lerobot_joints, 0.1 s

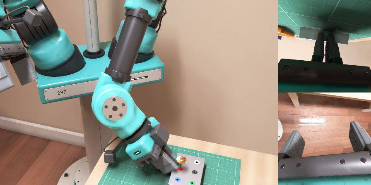R joints -5 8 127 -24 15 132, 535 -273 222, 52 24 -82, 82 -41 40, 94. L joints -27 58 101 -79 62 142, 686 10 30, 41 55 -73, -80 60 0, 8. Camera 1145 -225 561, -79 28 -55, 34 94 0
{"right_j1.pos": -5.4, "right_j2.pos": 7.6, "right_j3.pos": 127.5, "right_j4.pos": -23.9, "right_j5.pos": 15.5, "right_j6.pos": 132.1, "right_grip.pos": 100, "left_j1.pos": -27.2, "left_j2.pos": 58.1, "left_j3.pos": 100.7, "left_j4.pos": -79.1, "left_j5.pos": 62.0, "left_j6.pos": 142.1, "left_grip.pos": 8}

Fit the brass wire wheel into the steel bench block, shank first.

{"right_j1.pos": -5.4, "right_j2.pos": 7.6, "right_j3.pos": 127.5, "right_j4.pos": -23.9, "right_j5.pos": 15.5, "right_j6.pos": 132.2, "right_grip.pos": 100, "left_j1.pos": -28.3, "left_j2.pos": 57.5, "left_j3.pos": 101.1, "left_j4.pos": -76.7, "left_j5.pos": 61.0, "left_j6.pos": 141.5, "left_grip.pos": 34}
